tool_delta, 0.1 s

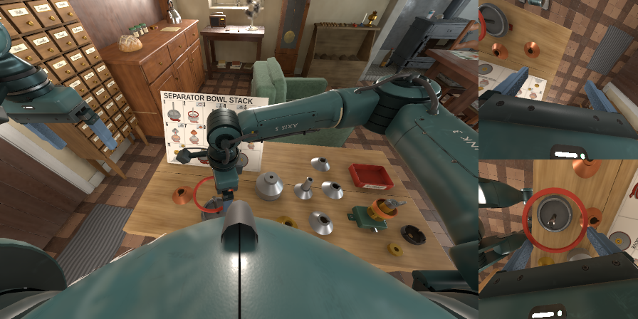R -48 398 225, -9 100 -3, -27 0 96, 105. L -353 256 262, 0 100 0, -100 0 0, 110. Base. Head 0 50. Camera 571, 0 77 64, 100 0 0

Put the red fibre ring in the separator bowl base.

R499498543500501500497 L500499500 B500500500
